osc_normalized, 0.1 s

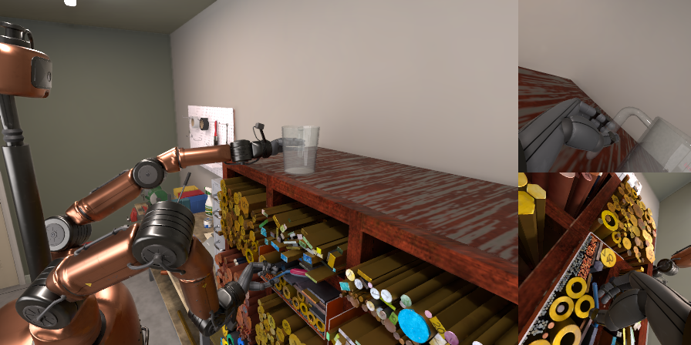R 535 -265 385, 93 -38 -4, 36 85 39, 18, tips 13 24 104, 20 54 105, 5 54 105, -8 34 54. L 771 -71 722, 69 -72 4, -73 -69 -1, 4, tips 13 -29 105, 18 -46 105, 3 -45 105, -11 -45 103. Camera 126 -869 874, 49 83 -25, 86 -51 0

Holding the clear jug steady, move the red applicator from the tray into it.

[0.000, 0.000, 0.000, 0.000, 0.000, 0.000, 0.54, 0.000, 0.000, 0.000, 0.000, 0.000, 0.000, 0.000, 0.000, 0.000, 0.000, 0.000, 0.000, 0.000, 0.000, 0.000, 0.000, 0.000, 0.000, 1.00, 0.000, 0.000, 0.000, 0.000, 0.000, 0.000, 0.000, 0.000, 0.000, 0.000, 0.000, 0.000]
